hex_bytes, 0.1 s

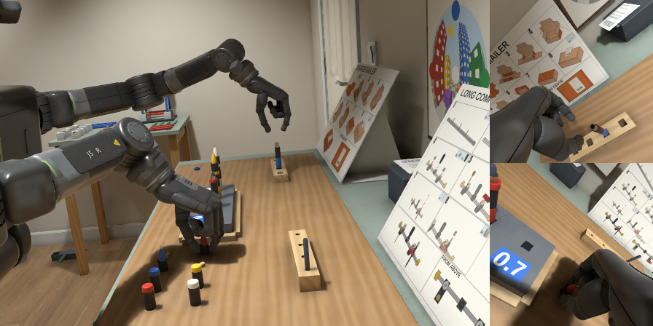R -105 342 808, 0 100 0, 100 0 0, 4, tips 15 33 124, 16 61 125, 6 43 74, -10 40 66, -22 39 60. L 59 231 1289, 0 100 0, -100 0 0, 13, tips 15 -27 124, 15 -67 125, 7 -43 74, -10 -40 66, -21 -39 59. Base. Camera 371, -2 24 97, 100 10 0

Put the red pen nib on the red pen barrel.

7FC8017F38027FF7F2FEC800800800800800800800800800800800800800800800800800800800800800DCB800800800800800800800800800800800800800800800800800800
